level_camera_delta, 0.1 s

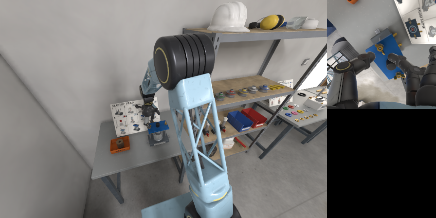R -102 629 644, 0 100 1, 31 -1 95, 31, tips 0 -28 175, 30 116 164, 0 26 178, -30 115 164. Camera 1657, 0 61 79, 100 0 0

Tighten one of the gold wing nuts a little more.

R522496507500476499499t500500501i500508493m500500500r500508494
